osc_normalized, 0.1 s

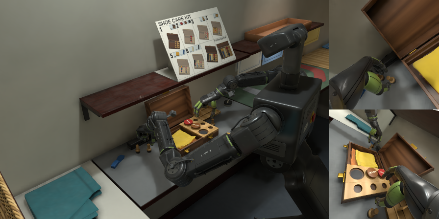R 476 -166 91, 13 17 -98, 72 66 21, 66, tips 15 7 124, 24 87 125, 6 88 126, -10 40 66, -22 40 59. L 600 165 67, 7 -2 -100, -97 23 -8, 31, tips 15 -24 124, 24 -69 125, 6 -70 125, -10 -40 65, -21 -39 59. Base. Camera -245 1056 913, 56 -68 -48, -79 -60 -6

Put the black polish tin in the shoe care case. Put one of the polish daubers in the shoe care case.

[-0.007, -0.114, 0.001, 0.006, -0.027, -0.060, -0.38, 0.000, 0.000, 0.000, 0.000, 0.000, 0.000, 0.000, 0.000, 0.000, 0.000, 0.000, 0.000, 0.000, 0.000, 0.000, 0.005, 0.001, -0.010, 0.002, 0.010, 0.006, 0.35, 0.002, 0.016, 0.001, -0.002, -0.012, -0.002, 0.000, -0.014, 0.001, 0.000, 0.000, 0.009, -0.002, 0.001, 0.006, 0.000, 0.000, 0.000]
